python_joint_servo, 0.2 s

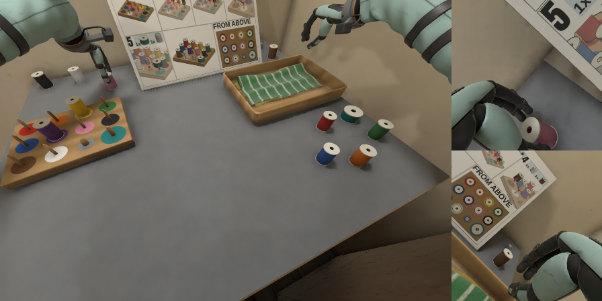R joints 110 56 -61 49 106 -52 5, 850 -235 108, 34 14 -93, 85 38 37, 14, tips 13 26 104, 17 53 105, 4 53 105. L joints 114 63 -79 57 95 -80 70, 791 350 41, -1 0 -100, -92 -40 1, 42, tips 13 -12 104, 17 -67 105, 3 -67 105. Torso joints 53. Base. Head 0 28. Camera 306 0 314, 60 0 -80, 0 -100 0
right.servo_j([1.914, 0.972, -1.058, 0.850, 1.847, -0.907, 0.084])
right.gripper.move(0.014)
right.move_thumb(0.013, 0.026, 0.104)
right.move_index(0.017, 0.053, 0.105)
right.move_middle(0.004, 0.053, 0.105)
left.servo_j([1.987, 1.099, -1.375, 0.990, 1.666, -1.399, 1.223])
left.gripper.move(0.042)
left.move_thumb(0.013, -0.012, 0.104)
left.move_index(0.017, -0.067, 0.105)
left.move_middle(0.003, -0.067, 0.105)
torso.move(0.053)
base.move(0.000, 0.000, 0.000)
head.move(0.000, 0.489)

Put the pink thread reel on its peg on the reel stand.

right.servo_j([1.914, 0.971, -1.058, 0.848, 1.847, -0.907, 0.083])
left.servo_j([1.974, 1.104, -1.376, 1.005, 1.652, -1.383, 1.232])
